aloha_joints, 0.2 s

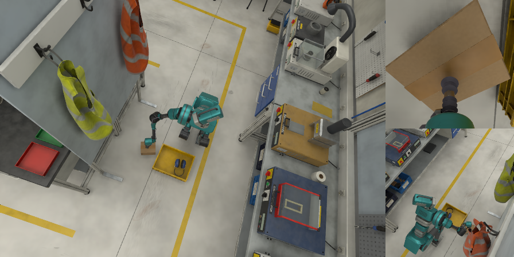R joints 56 55 -62 75 54 -39 22, 370 -431 121, 0 0 -100, -5 100 0, 40. Torso joints 19. Camera 986 -138 2356, -41 4 -91, -31 93 18
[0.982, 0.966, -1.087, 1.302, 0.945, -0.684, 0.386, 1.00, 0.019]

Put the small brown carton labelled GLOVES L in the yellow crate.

[0.996, 0.907, -1.094, 1.207, 0.958, -0.659, 0.341, 0.00, 0.019]
